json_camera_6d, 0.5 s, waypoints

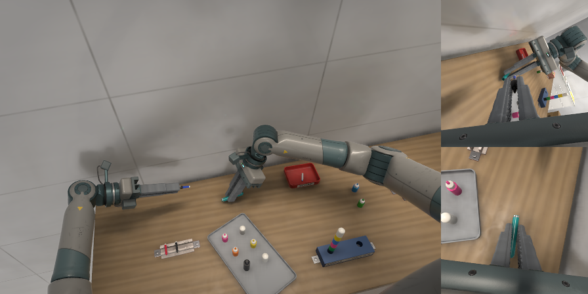R 35 165 1050, -37 72 59, -34 -70 63, 11. L -141 126 950, 89 -3 45, 40 -43 -81, 11. Base. Camera 928, -4 -66 -75
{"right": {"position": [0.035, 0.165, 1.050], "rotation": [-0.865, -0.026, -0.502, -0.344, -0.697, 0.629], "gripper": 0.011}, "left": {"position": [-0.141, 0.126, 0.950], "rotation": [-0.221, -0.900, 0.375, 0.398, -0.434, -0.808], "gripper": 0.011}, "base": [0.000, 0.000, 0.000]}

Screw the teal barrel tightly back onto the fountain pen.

{"right": {"position": [-0.004, 0.120, 0.999], "rotation": [-0.762, -0.186, -0.620, -0.344, -0.695, 0.631], "gripper": 0.000}, "left": {"position": [-0.141, 0.126, 0.950], "rotation": [-0.221, -0.900, 0.375, 0.398, -0.434, -0.808], "gripper": 0.000}, "base": [0.000, 0.000, 0.000]}
